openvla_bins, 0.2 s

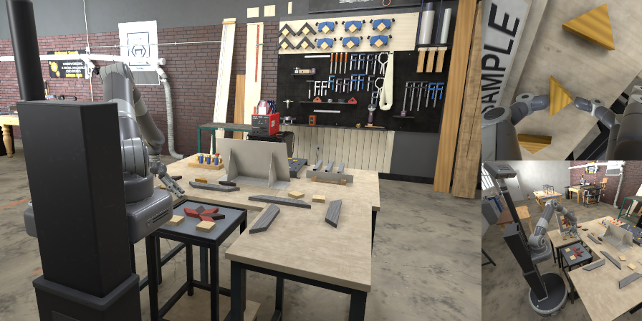R -411 169 1518, -3 97 24, 100 2 3, 42, tips 0 -34 158, 30 124 158, 0 31 160, -30 123 159. Base. Camera 543, 1 -97 -24

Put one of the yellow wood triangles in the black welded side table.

128 128 128 128 128 128 53 128 132 128 128 128 128 128 124 128 128 127 129 128 128 128
